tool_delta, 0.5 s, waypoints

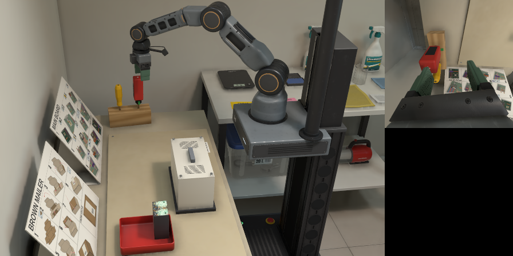R -201 856 1842, -1 100 -1, 39 -1 -92, 72. Base. Camera 1920, 1 52 85, 100 -2 0

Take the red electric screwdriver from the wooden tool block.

R501448503501500520500 B500500500
